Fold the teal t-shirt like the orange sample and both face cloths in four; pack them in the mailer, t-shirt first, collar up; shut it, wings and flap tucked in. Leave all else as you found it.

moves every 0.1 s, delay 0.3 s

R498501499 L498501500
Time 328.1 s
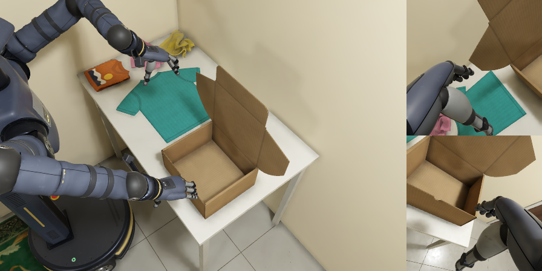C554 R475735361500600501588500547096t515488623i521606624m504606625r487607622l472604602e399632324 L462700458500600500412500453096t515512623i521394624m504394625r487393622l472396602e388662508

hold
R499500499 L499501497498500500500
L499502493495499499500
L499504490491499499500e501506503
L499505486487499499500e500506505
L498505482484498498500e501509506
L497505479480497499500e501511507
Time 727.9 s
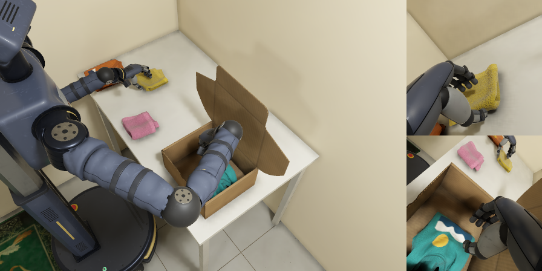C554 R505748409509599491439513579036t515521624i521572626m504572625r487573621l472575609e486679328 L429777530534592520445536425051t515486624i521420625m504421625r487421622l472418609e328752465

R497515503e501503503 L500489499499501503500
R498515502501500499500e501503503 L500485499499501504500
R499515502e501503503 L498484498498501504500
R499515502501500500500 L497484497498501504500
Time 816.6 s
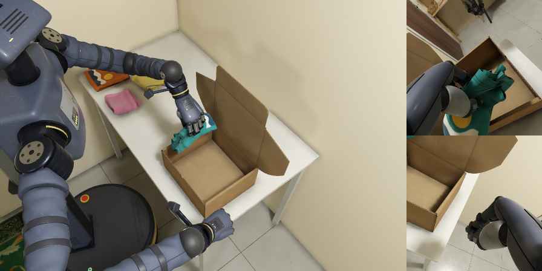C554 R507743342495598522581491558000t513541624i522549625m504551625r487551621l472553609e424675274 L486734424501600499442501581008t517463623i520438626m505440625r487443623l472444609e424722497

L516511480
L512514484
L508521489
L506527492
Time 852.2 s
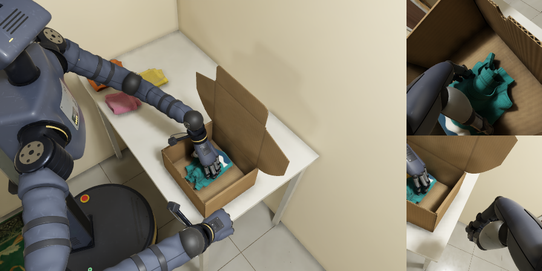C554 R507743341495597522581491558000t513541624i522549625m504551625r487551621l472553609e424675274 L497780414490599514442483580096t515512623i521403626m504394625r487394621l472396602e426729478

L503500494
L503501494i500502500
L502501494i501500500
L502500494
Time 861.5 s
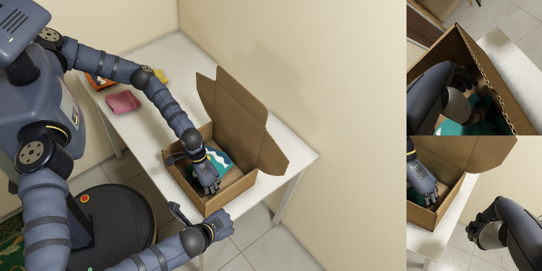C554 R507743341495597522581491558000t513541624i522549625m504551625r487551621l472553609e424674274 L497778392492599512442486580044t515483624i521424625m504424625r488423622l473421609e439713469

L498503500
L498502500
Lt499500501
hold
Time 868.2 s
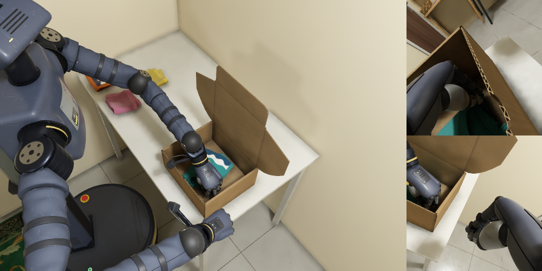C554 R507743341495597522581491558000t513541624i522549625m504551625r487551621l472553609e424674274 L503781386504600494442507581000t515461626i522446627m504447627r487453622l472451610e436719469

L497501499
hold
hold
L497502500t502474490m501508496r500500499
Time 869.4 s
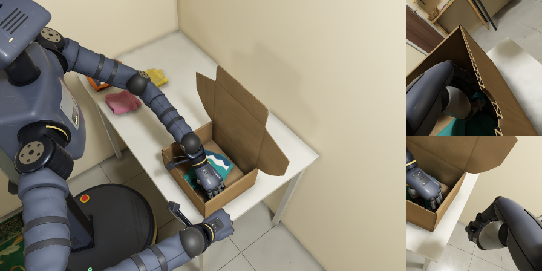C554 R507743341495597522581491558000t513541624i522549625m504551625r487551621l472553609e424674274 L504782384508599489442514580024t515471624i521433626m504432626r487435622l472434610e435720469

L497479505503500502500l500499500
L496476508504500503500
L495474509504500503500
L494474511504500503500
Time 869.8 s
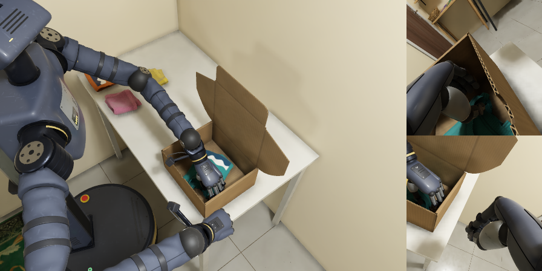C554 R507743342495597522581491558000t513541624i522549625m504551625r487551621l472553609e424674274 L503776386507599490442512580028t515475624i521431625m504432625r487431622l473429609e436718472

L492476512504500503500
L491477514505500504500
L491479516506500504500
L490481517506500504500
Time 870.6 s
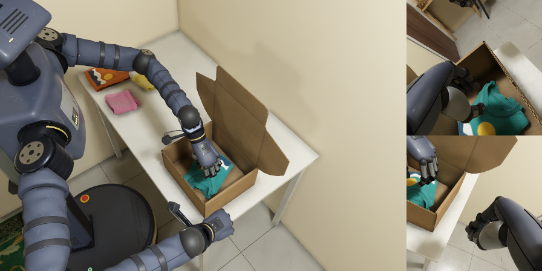C554 R507743341495597522581491558000t513541624i522549625m504551625r487551621l472553609e424675274 L498756398498600504441495581028t515475624i521432625m504432625r487431622l473429609e441706482

L491494514504500502500
L494497508
Ri501503500
hold
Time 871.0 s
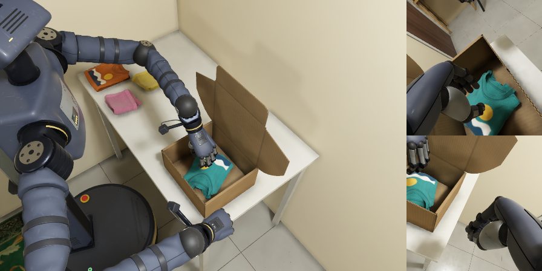C554 R507743342495597522581491558000t513541624i522549625m504551625r487551621l472553609e424674274 L494751406493599510441487580028t515475624i521432625m504432625r487431622l473429609e441701488

hold
hold
hold
R498496500e512494504 L498497499e501497497
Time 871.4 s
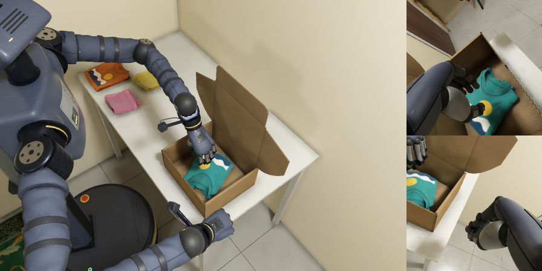C554 R507743341495597522581491558000t513541624i522549625m504551625r487551621l472553609e424674274 L493750407492599512442486580028t515475624i521432625m504432625r487431622l473429609e440700490

R498489500e512487504 L498490499e501490497
R498482500e512480504 L498482500e501483497
R498477500e512477504 L498477500e501479497
R498474500i500502500e511476504 L498474500e502478497
R498477500e512476504 L498477500e501479497
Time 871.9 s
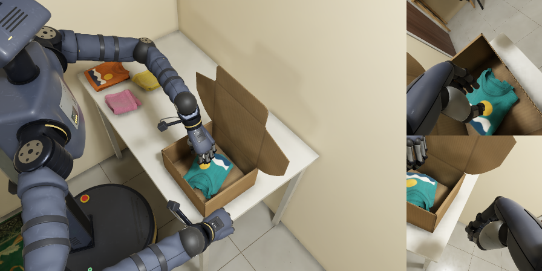C554 R507741342495597522581491558000t513541624i522549625m504551625r487551621l472553609e424673274 L493749407492599512442486580028t515475624i521432625m504432625r487431622l473429609e441698490

R499478500e513476504 L498479500e501479497
R499480500e513476504 L498481500e501480497
R499480500e513477504 L499480499e501480496
R498481500e513477504 L499481499e501481496
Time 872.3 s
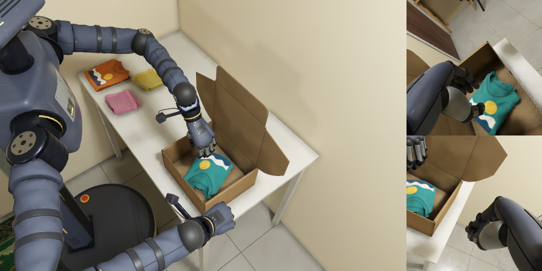C554 R507730342495598522581491558000t513541624i522548625m504551625r487551621l472553609e423664274 L493737407492599512442486580028t515475624i521432625m504432625r487431622l473429609e441688490

R498480500e513477504 L498480500e501481496
R498481500e513477504 L498481500e501481497
R498482500e513477504 L498482500e501482497
R498486500e515477505 L498486500e500484496
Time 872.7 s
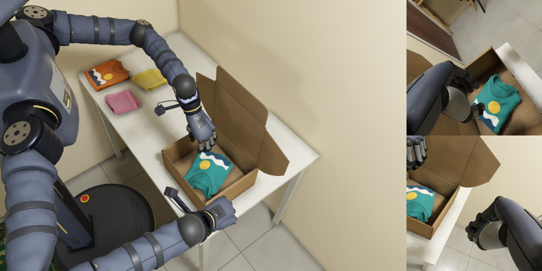C554 R507721342495597522581491558000t513541624i522548625m504551625r487551621l472553609e423654274 L493729407492599511442486580028t515475624i521432625m504432625r487431622l473429609e441679490

R498493500e515484505 L498493500e500491496
Le501498496
hold
Ri500503500
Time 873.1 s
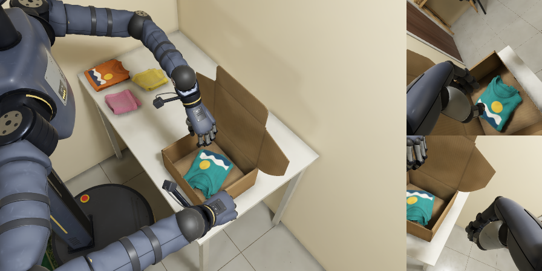C554 R507714342495597522581491558000t513541624i522548625m504551625r487551621l472553609e423646274 L493721407492599512442486580028t515475624i521432625m504432625r487431622l473429609e441671490

hold
Lt500502500i500498500m500498500r500498500l500498500
L494501504t500510500i500489500m500489500r500489500l500489500
L489503511499501500500t500519500i500481500m500482500r500483500l500481500
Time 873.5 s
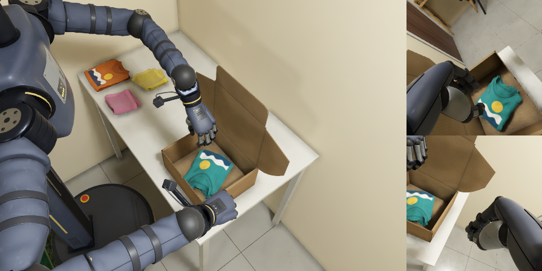C554 R507713342495597522581491558000t513541624i522549625m504551625r487551621l472553609e423645274 L493721407492599512442486580028t515475624i521432625m504432625r487431622l473429609e440670490

L484504517t500519500i500481500m500481500r501485500
L482505520499500499500r500488500
L480506522499500499500t500506500l500496499
L479507523
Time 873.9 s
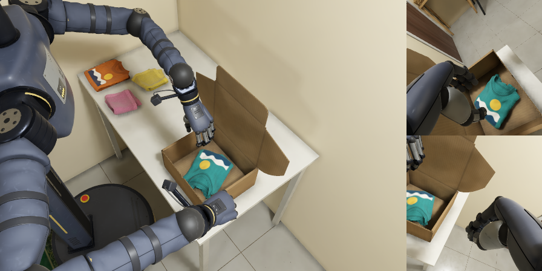C554 R507713342495597522581491558000t513541624i522549625m504551625r487551621l472553609e423645274 L490721410492599511442487581054t515487624i521418626m504418625r487418622l472414610e439671492

L479507524499501500500
R499500499i501503500 L477508525498501499500
L476509526e478501526
L475509527499500499500
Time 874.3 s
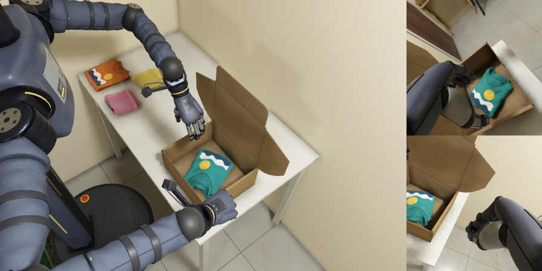C554 R507713342495597522581491558000t513541624i522549625m504551625r487551621l472553609e423645274 L482724420494599509442489581072t515497624i521410625m504410625r487410622l473409608e432673503

L473510528499500500500
L472512529499501500500
L472513529499501499500
L472513530498501499500
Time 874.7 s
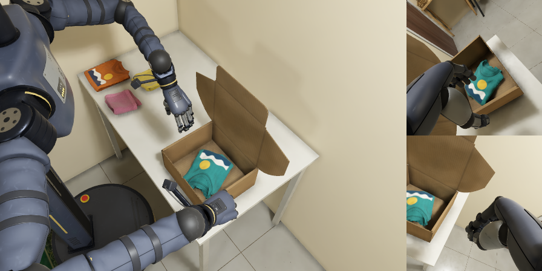C554 R507713342495597522581491558000t513541624i522549625m504551625r487551621l472553609e424644274 L472727431495600507443492581072t515497624i521410625m504410625r487410622l473408608e421674516

L471514530
L471515530499500500500
L470517530499500499500
L470518530499501499500
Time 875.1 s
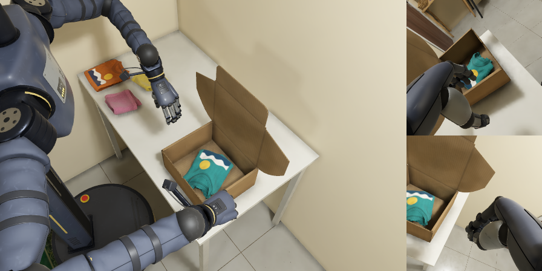C554 R507713342495597522581491558000t513541624i522549625m504551625r487551621l472553609e424644274 L461732444497600504444494582072t515497624i521410625m504410625r487410622l473408608e406675527

L470518530499501499500
L470518529
L470519529499501500500
L470520528498501500500
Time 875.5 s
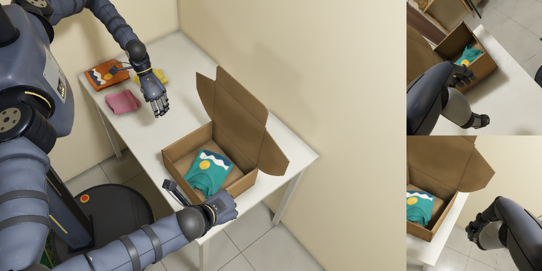C554 R507713342495597522581491558000t513541624i522549625m504551625r487551621l472553609e424644274 L450738456498600503444496583072t515497624i521410625m504410625r487410622l473408608e388672536

L471521528499500499500
L471521527499500499500
L472520526499501499500
L472519525499501499500
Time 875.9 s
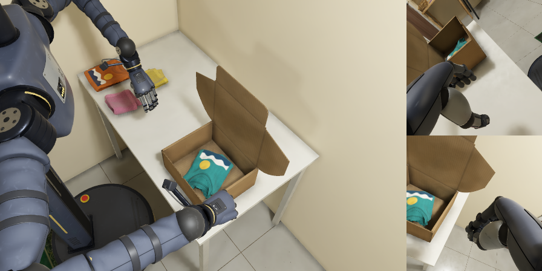C554 R507713342495597522581491558000t513541624i522549625m504551625r487551621l472553609e424644274 L436747471499600500445499583072t515497624i521410625m504410625r487409622l473408608e372666540

L473519525
Ri500502500 L475519523
L476519521
L477518520
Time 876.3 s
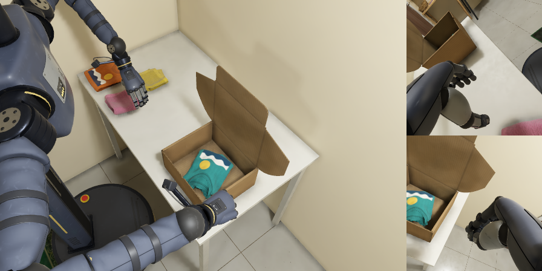C554 R507713342495597522581491558000t513541624i522549625m504551625r487551621l472553609e424644274 L425755481500600499446501584072t515497624i521410625m504410625r487409622l473408608e361660542

L478518520
L479518518
L481517516
L482515516
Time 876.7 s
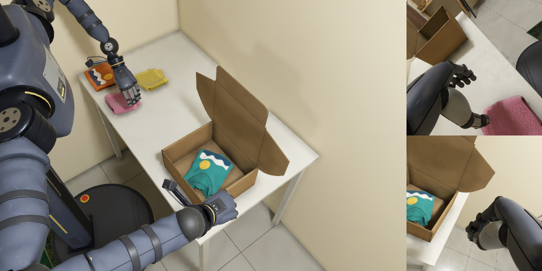C554 R507713342495597522581491558000t513541624i522549625m504551625r487551621l472553609e424644274 L415763491500600499445501584072t515497624i521410625m504410625r487409622l473408608e356657542

L484514514
L485513513
L489509508
L494504503
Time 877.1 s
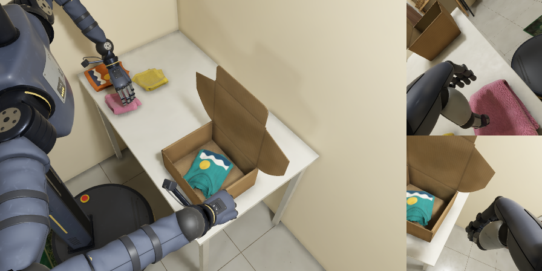C554 R507713342495597522581491558000t513541624i522549625m504551625r487551621l472553609e424644274 L406770499500600499446501584072t515497624i521410625m504410625r487409622l473408608e353657541

hold
hold
Ri501503500
hold
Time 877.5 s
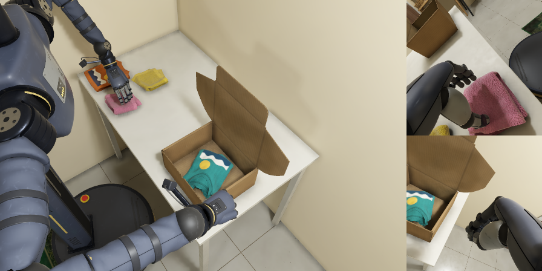C554 R507713342495597522581491558000t513541624i522549625m504551625r487551621l472553609e424644274 L403773502500600499446501584072t515497624i521410625m504410625r487409622l473408608e352658541

L498502499
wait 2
L497505500
L497508500
L497509500
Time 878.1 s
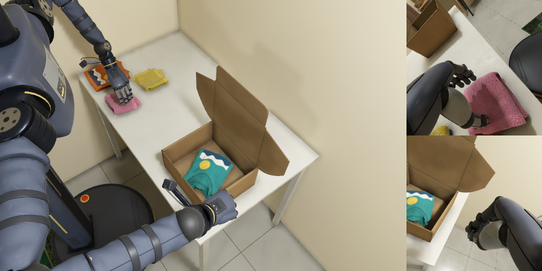C554 R507713342495597522581491558000t513541624i522549625m504551625r487551621l472553609e424644274 L403773502500600499446501584072t515497624i521410625m504410625r487409622l473408608e352659541

L497510501
L497512501e509511499
L498513500
L499512500
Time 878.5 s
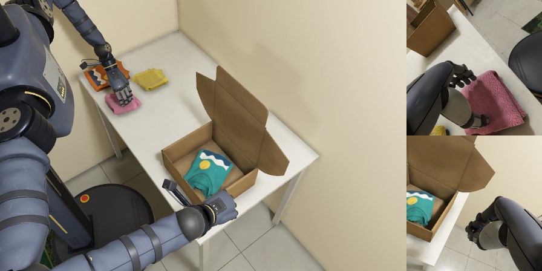C554 R507713342495597522581491558000t513541624i522549625m504551625r487551621l472553609e424644274 L403776502500600499446501584072t515497624i521410625m504410625r487409622l473408608e352660540

L497511499
L498510499
L498509500
hold
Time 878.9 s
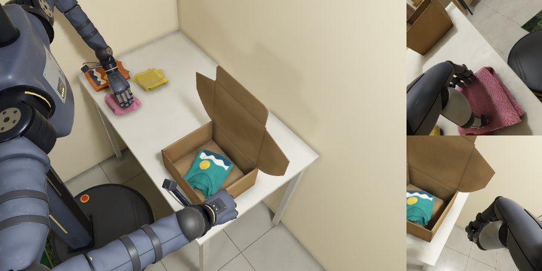C554 R507713342495597522581491558000t513541624i522549625m504551625r487551621l472553609e424644274 L403780502500600499446501584072t515497624i521410625m504410625r487409622l473408608e354664540

Ri500502500
Lr500499499
L498505500499500500500m500499501
hold
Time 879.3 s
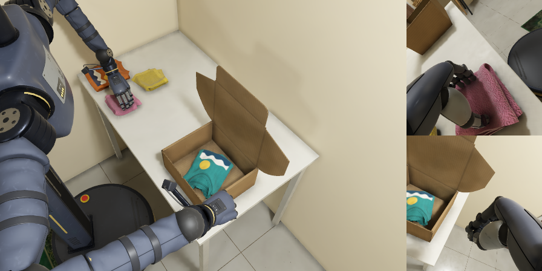C554 R507712341495597522581491558000t513541624i522549625m504551625r487551621l472553609e424644274 L403783502501600499446501584072t515497624i521410625m504410625r487410622l473408608e354666539

Lt501500500i499499500r501499500
Lt501495500i499504500m500504500r500505500l500504501
L498504500t500494500i500505500m500505500r500506501l500505501
Ll500504500
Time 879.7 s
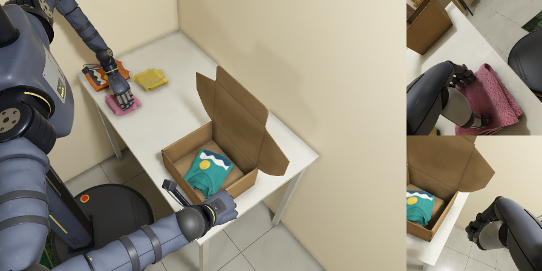C554 R507713342495597522581491558000t513541624i522549625m504551625r487551621l472553609e424644274 L403783502501600498446502584072t515497624i521410625m504410625r487409621l473408608e354666539

Lt500494500i500505500m500505500r500505500l499500499
Lt500494500i500505500m500505500r500505500l499498499
Lt500494500i500505500m500505500r500505500l499497498
Ri501503500 Lt500494500i500505500m500505500r500505500l499497498
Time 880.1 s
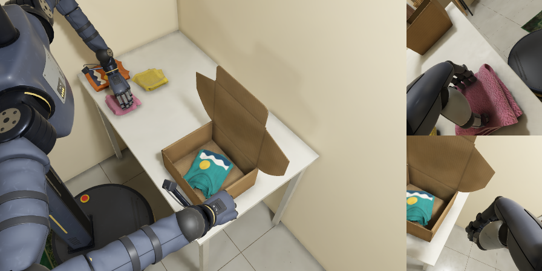C554 R507713341495597522581491558000t513541624i522549625m504551625r487551621l472553609e424644274 L403783502501600498446502584067t515495624i521413625m504413625r487414622l473416611e354666539

Lt501493500i500505500m500505500r500505500l499497498
Li500505500m500505500r500505500l499492498
Lt501494500i500505500m500505500r500505500
Lt500494500i500505500r500505500
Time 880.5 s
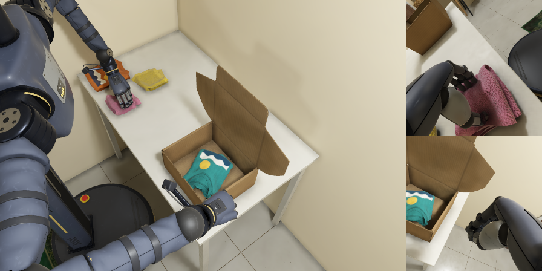C554 R507713342495597522581491558000t513541624i522549625m504551625r487551621l472553609e424644274 L403783502501600498446502584058t514491624i521417625m504419625r487419622l473418611e354666539

Li500505500m500504500r500505500
Lt500495500i500505500m500504500r500505500
Lt500495501i500505500m500504501r500505500
Li500505500m500504501r500506500
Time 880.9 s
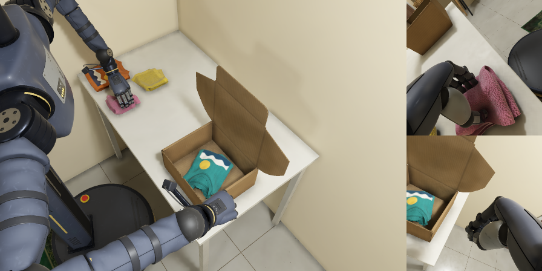C554 R507713341495597522581491558000t513541624i522549625m504551625r487551621l472553609e424644274 L403783502501600498446502584050t515487624i521422625m504423625r487424622l472410609e354666539

Lt500495500i500505500m500504500r500506500
Li500505500m500505500r500506500
Lt500495500i500505500m500505500r500506500
Lt501495500i500506500m500504500r500506499
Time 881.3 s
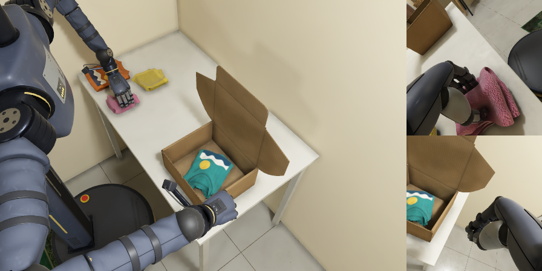C554 R507713341495597522581491558000t513541624i522549625m504551625r487551621l472553609e424644274 L403783502501600498446502584045t515486625i521426625m504427625r487429622l472410609e354666539

Ri500502500 Lt501495500i500506500m500505500r500507499
Lt501494500i500506500r500506499
Li500507500m500504501r500505500
Lt500498499i500507499m500504500r500505500
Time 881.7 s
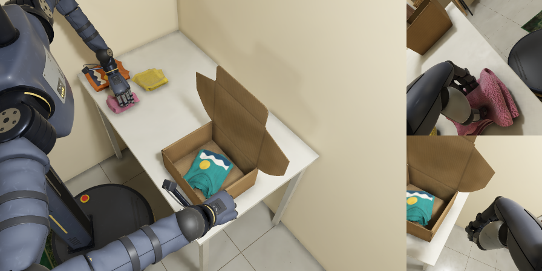C554 R507713341495597522581491558000t513541624i522548625m504551625r487551621l472553609e424644274 L403783502501600498446502584037t515484625i521431626m504433625r487436622l472410609e354666539

Li500508499m500505500r500505500
L497504501t500498500i500508499m500505500r500506499
Lt500498500m500505500r500506499
Li500507499m500505500r500506500
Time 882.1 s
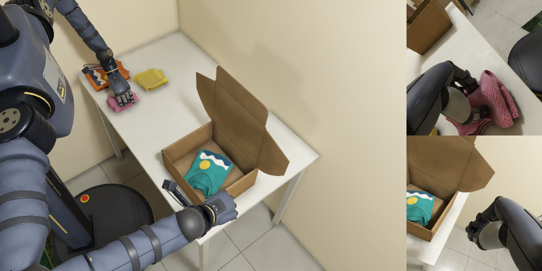C554 R507713341495597522581491558000t513541624i522548625m504551625r487551621l472553609e424644274 L403783502501600498446502584032t515484624i521436626m504437625r487441622l472410609e354666539

L497502501i500507499m500506500r500506500
L497497501i500507499m501506500r500506500
L497491501i500507500m501506500r500506499
L498487500i500507499m500507499
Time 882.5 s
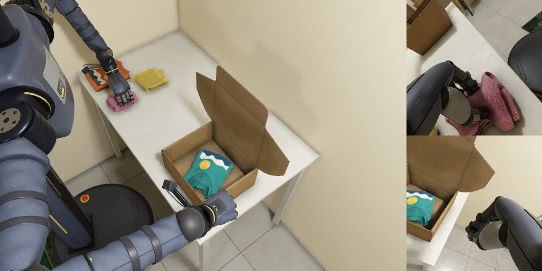C554 R507713341495597522581491558000t513541624i522548625m504551625r487551621l472553609e424644274 L403782502501600498446502584029t515485624i521441626m503442626r487446622l472410609e354666539

L499484498i500508498m500507499
L500482497i500508498m500507499
Ri501503500 L502482497t501485499i499508498m500503498
L503483496t502474495i498512495m501505496
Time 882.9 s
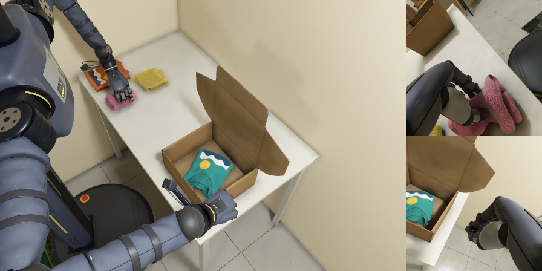C554 R507712342495598522581491558000t513541624i522548625m504551625r487551621l472553609e424645274 L403778502500600498446502584024t515486625i522447626m504448626r487452622l472410609e353663540

L503486496t503466492i497516493m501508495l501501500
L503488496t503468492i498515493m501509496
L502492497
Lt503469492m501510496l500502500
